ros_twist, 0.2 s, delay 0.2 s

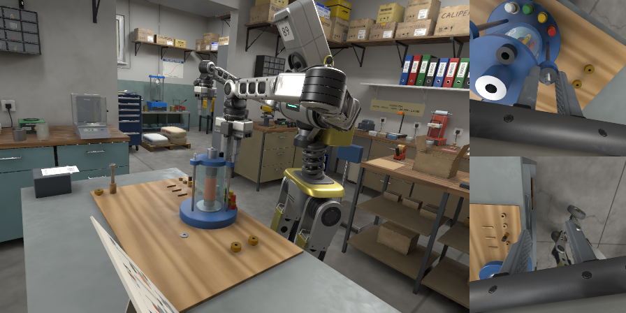R 400 -349 1151, 0 0 -100, -76 -65 0, 47. L 377 168 1076, 0 0 -100, -64 77 0, 22. Base. Camera 573 960 1301, -25 -93 -26, -97 23 9

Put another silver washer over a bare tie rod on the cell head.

right_twist: {linear: {x: 0.000, y: 0.000, z: 0.000}, angular: {x: 0.00, y: 0.00, z: 0.00}}
right_gripper: {position: 0.047}
left_twist: {linear: {x: -0.001, y: 0.000, z: 0.007}, angular: {x: 0.00, y: 0.00, z: 0.00}}
left_gripper: {position: 0.033}
cmd_vel: {linear: {x: 0.000, y: 0.000}, angular: {z: 0.00}}
